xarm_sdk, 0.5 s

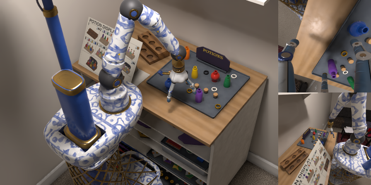R 338 -183 105, 2 0 -100, 100 -2 2, 142, tips 0 -82 147, 70 40 147, -71 40 147. Base. Camera -718 -935 1409, 50 49 -71, 65 -76 -7
arm.set_servo_cartesian([338.0, -183.2, 105.1, 179.0, 0.2, 88.8])
arm.set_gripper_position(850)
arm.move_thumb(0.0, -81.5, 146.6)
arm.move_index(70.4, 40.5, 147.0)
arm.move_middle(-70.7, 40.5, 147.0)
base.move(0.0, 0.0, 0.0)

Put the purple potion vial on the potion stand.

arm.set_servo_cartesian([403.7, -239.2, 105.9, 179.3, -0.1, 76.0])
arm.set_gripper_position(653)
arm.move_thumb(0.0, -64.1, 146.8)
arm.move_index(51.9, 30.4, 147.1)
arm.move_middle(-52.0, 30.4, 147.1)
base.move(0.0, -0.1, 0.0)
